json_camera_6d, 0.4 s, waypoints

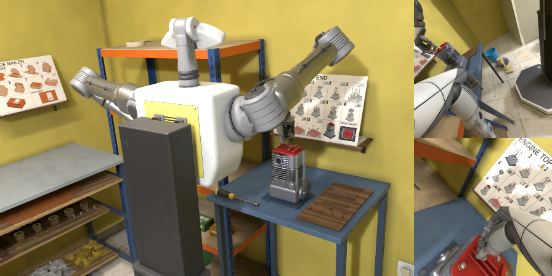R 333 21 1706, 8 95 30, 43 -31 85, 0, tips 18 40 122, 19 63 124, 7 47 80, -11 43 71. L -135 178 1747, 8 95 31, -93 -4 36, 74, tips 9 10 133, 16 -112 134, 6 -47 81, -11 -43 72. Base. Camera 817, -8 -95 -31
{"right": {"position": [0.333, 0.021, 1.706], "rotation": [-0.897, -0.061, 0.439, 0.435, -0.310, 0.845], "gripper": 0.000, "thumb": [0.018, 0.040, 0.122], "index": [0.019, 0.063, 0.124], "middle": [0.007, 0.047, 0.080], "ring": [-0.011, 0.043, 0.071]}, "left": {"position": [-0.135, 0.178, 1.747], "rotation": [-0.356, 0.320, -0.878, -0.931, -0.044, 0.362], "gripper": 0.074, "thumb": [0.009, 0.010, 0.133], "index": [0.016, -0.112, 0.134], "middle": [0.006, -0.047, 0.081], "ring": [-0.011, -0.043, 0.072]}, "base": [0.000, 0.000, 0.000]}

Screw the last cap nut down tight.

{"right": {"position": [0.333, 0.022, 1.706], "rotation": [-0.643, -0.190, 0.742, 0.762, -0.253, 0.596], "gripper": 0.000, "thumb": [0.018, 0.045, 0.121], "index": [0.019, 0.057, 0.122], "middle": [0.007, 0.047, 0.079], "ring": [-0.011, 0.043, 0.070]}, "left": {"position": [-0.135, 0.178, 1.748], "rotation": [-0.356, 0.320, -0.878, -0.931, -0.043, 0.361], "gripper": 0.073, "thumb": [0.009, 0.010, 0.133], "index": [0.017, -0.113, 0.134], "middle": [0.006, -0.047, 0.081], "ring": [-0.011, -0.043, 0.072]}, "base": [0.000, 0.000, 0.000]}
